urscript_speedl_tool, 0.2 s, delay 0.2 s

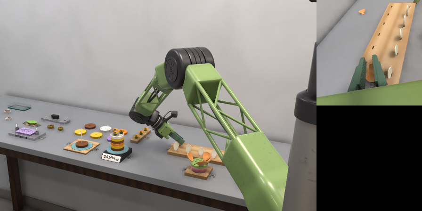R 122 662 1450, 75 65 13, 18 -1 -98, 18. Base. Camera 695, 1 32 95, 100 -2 0

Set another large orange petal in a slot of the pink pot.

speedl(in_tool([-0.014, 0.000, 0.012, 0.01, 0.01, 0.01]), a=5)
rq_move(211)
set_base([0.000, 0.000, 0.00])
